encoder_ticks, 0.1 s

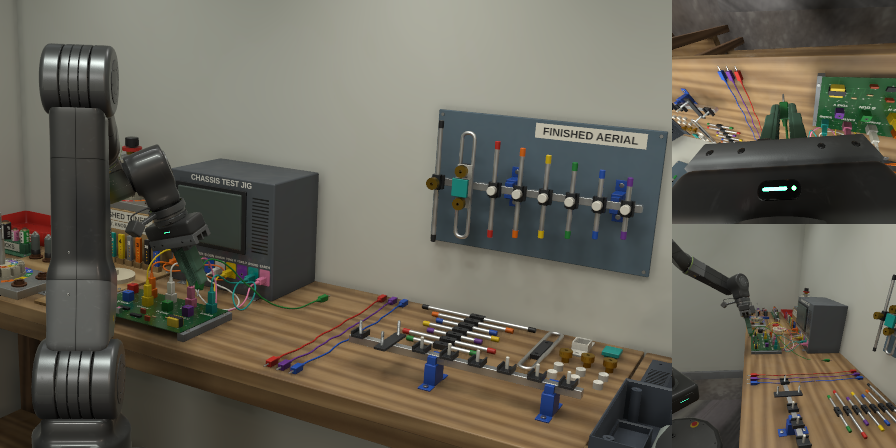R joints -80 14 103 -25 64 45, 264 346 141, 38 -3 -93, -67 69 -29, 12. Torso joints 320. Base. Camera 99 -1245 644, 26 94 -24, 97 -25 4
1135,2211,3214,1766,2771,2562,12,320,0,0,2048

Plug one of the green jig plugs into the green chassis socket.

1060,2242,3282,1547,2634,2815,0,320,0,0,2048
